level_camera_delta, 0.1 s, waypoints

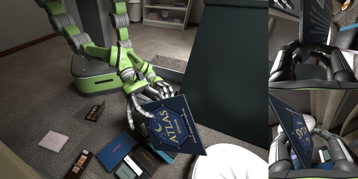R 50 366 267, 48 50 -72, -82 -2 -57, 64, tips 18 -74 146, 18 6 146, -18 74 147, -18 -73 147. L 152 473 438, 37 14 -92, -28 96 3, 0, tips 17 -10 123, 18 -25 147, -18 -24 146, -18 0 136. Camera 783, -1 67 74, 100 2 0

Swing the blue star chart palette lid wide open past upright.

R485497486501505495501t500500500i500501501m500500500r500500500 L499498500500500500500t501487487i500526490m500527489r500492497
